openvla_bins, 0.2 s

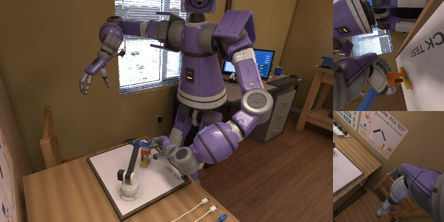R -319 -103 945, -4 90 44, -67 30 -68, 96, tips 15 -12 123, 21 106 124, 4 106 125, -13 107 122. L -74 163 840, -88 22 42, -25 52 -81, 46, tips 14 -16 124, 24 -77 125, 6 -77 126, -10 -40 65. Base. Camera 574, 4 -90 -44

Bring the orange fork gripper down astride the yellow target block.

128 128 128 128 128 128 255 128 128 128 128 128 128 128 128 128 128 128 128 139 126 123 128 128 128 123 128 128 128 128 128 128 128 128 128 128 128 128 128 128 128
